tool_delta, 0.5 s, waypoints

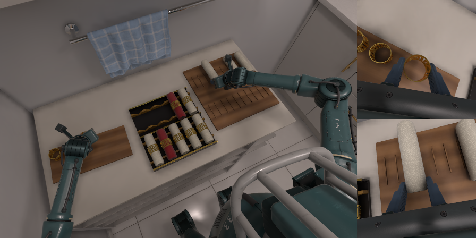R 188 827 617, -25 81 53, 90 -1 43, 38. L -377 808 315, -29 81 50, 81 -8 59, 45. Base. Camera 893, 0 90 44, 100 0 0

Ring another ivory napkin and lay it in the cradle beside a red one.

R509471446509500487489 L495569475479469482489 B500500500
